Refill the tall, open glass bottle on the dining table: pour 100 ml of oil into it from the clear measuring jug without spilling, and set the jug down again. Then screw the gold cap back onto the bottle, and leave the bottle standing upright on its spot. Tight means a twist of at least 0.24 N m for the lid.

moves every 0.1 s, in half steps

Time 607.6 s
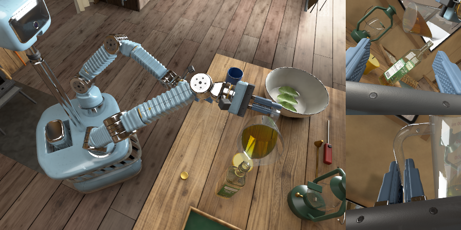C557 R579622333589491456478577440009e457666344 L539672381567474430433437460094e435675467

hold
hold
hold
hold
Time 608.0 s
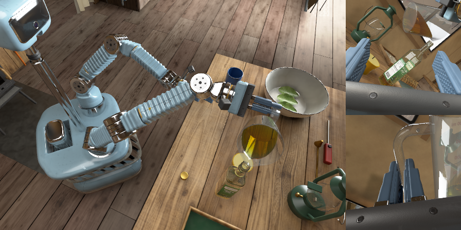C557 R579622333589491456478577440009e457666344 L539672381567474430433437460094e435675467

hold
hold
hold
hold
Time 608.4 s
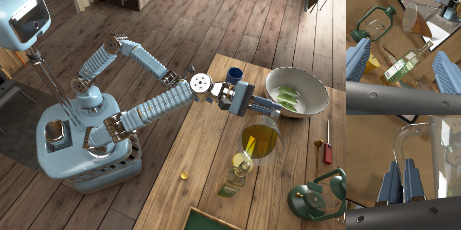C557 R579622333589491456478577440009e457666344 L539672381567474430433437460094e435675467

hold
hold
hold
hold
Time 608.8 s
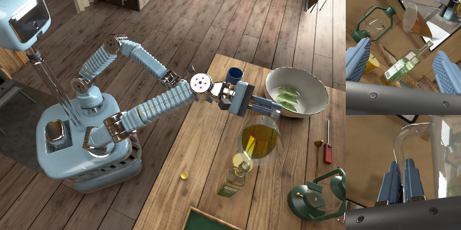C557 R579622333589491456478577440009e457666344 L539672381567474430433437460094e435675467

hold
hold
hold
hold
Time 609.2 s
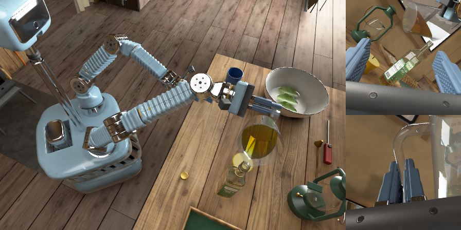C557 R579622333589491456478577440009e457666344 L539672381567474430433437460094e435675467

hold
hold
R496486499501500498500
R495480497505500497500
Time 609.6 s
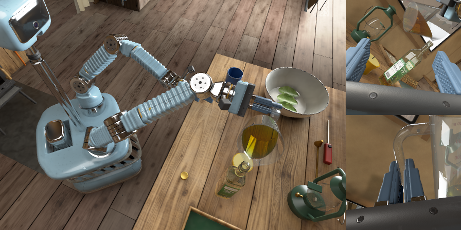C557 R579621333589491455479578441009e458666345 L539672381567474430433437460094e435675467

R493478496507500494500
R492482494507500494500
R490484494505502495500
R493486496503502497500
